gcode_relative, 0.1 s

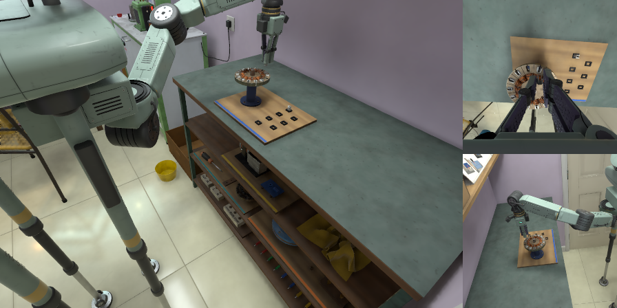R 784 75 189, -1 -1 -100, 0 -100 1, 12. Base. Camera 103 -601 545, 45 59 -67, 80 -60 0

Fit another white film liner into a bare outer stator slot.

G91 G1 X2.5 Y6.5 Z-4.6 A0.0 B0.0 C2.3 S9.1
